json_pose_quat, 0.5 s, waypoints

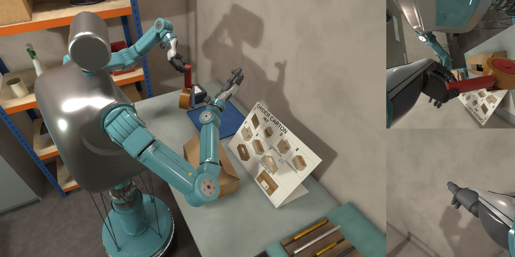R 515 -172 1278, 38 82 43, 88 -47 10, 0, tips 64 96 79, 23 80 105, 4 84 111. L 467 27 1221, 44 -60 -66, 80 60 -2, 16, tips 15 -31 124, 25 -60 125, 4 -63 125. Base. Camera -110 -788 1795, 43 58 -70, 79 -61 -2
{"right": {"position": [0.515, -0.172, 1.278], "rotation": [0.411, -0.434, -0.313, -0.738], "gripper": 0.000, "thumb": [0.064, 0.096, 0.079], "index": [0.023, 0.080, 0.105], "middle": [0.004, 0.084, 0.111]}, "left": {"position": [0.467, 0.027, 1.221], "rotation": [0.363, 0.402, 0.819, -0.191], "gripper": 0.016, "thumb": [0.015, -0.031, 0.124], "index": [0.025, -0.060, 0.125], "middle": [0.004, -0.063, 0.125]}, "base": [0.000, 0.000, 0.000]}

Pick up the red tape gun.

{"right": {"position": [0.514, -0.172, 1.278]}, "left": {"position": [0.488, -0.035, 1.267], "rotation": [0.390, 0.255, 0.874, -0.135], "gripper": 0.001, "thumb": [0.020, -0.067, 0.107], "index": [0.020, -0.040, 0.115], "middle": [0.004, -0.048, 0.118]}}
